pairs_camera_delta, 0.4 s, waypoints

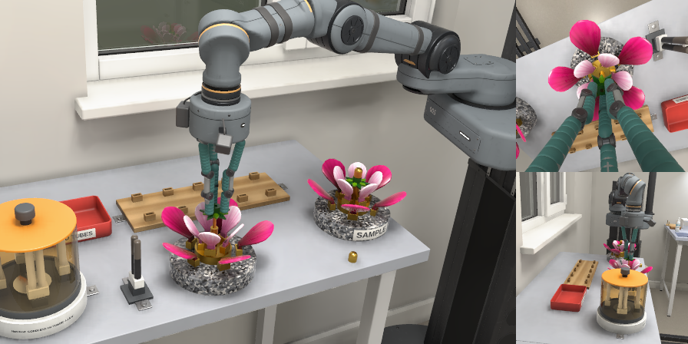R -75 56 1169, -7 88 46, -64 31 -70, 16. Base. Camera 746, 7 -88 -47

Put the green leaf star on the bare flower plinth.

position x=+0 y=+5 z=+3 grip=-16
